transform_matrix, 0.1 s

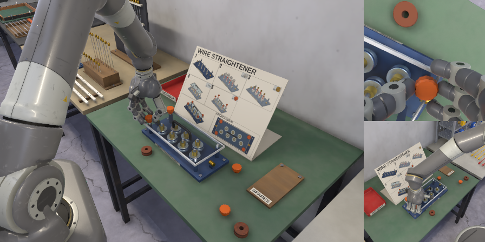R 458 420 95, 0 0 -100, -57 82 0, 26, tips 0 -23 176, 30 16 176, 0 26 178, -30 14 176. Base. Camera 161 -420 725, 37 71 -60, 88 -48 -4
matrix: -0.825 -0.566 -0.004 0.458 -0.566 0.825 0.002 0.420 0.002 0.004 -1.000 0.095; gripper: 0.026; thumb: 0.000 -0.023 0.176; index: 0.030 0.016 0.176; middle: 0.000 0.026 0.178; ring: -0.030 0.014 0.176
base: 0.000 0.000 0.000

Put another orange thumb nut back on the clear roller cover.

matrix: -0.995 -0.104 -0.002 0.456 -0.104 0.995 0.003 0.421 0.002 0.004 -1.000 0.094; gripper: 0.011; thumb: 0.000 -0.014 0.173; index: 0.030 0.017 0.176; middle: 0.000 0.014 0.175; ring: -0.030 0.015 0.176
